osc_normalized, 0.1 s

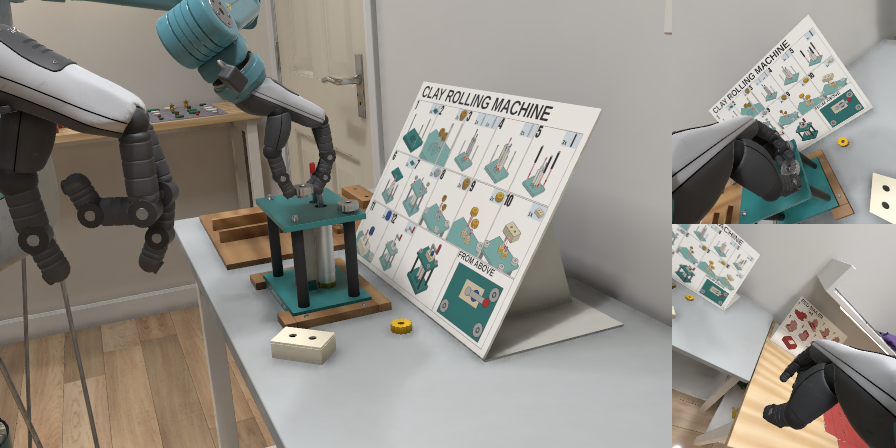R 448 -302 263, 0 0 -100, 97 26 0, 24, tips 15 19 125, 15 74 125, 6 43 74. L 448 169 184, 0 -1 -100, -74 -68 0, 20, tips 15 -28 124, 24 -63 125, 6 -63 125. Base. Camera 668 -664 393, -20 93 -29, 98 19 -8

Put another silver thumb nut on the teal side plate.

[0.000, 0.000, 0.000, 0.000, 0.000, 0.000, 0.48, 0.000, 0.000, 0.000, 0.000, 0.000, 0.000, 0.000, 0.000, 0.000, -0.019, 0.012, -0.038, 0.000, 0.000, 0.000, 0.89, 0.000, 0.000, 0.000, 0.000, 0.000, 0.000, 0.000, 0.000, 0.000, 0.000, 0.000, 0.000]
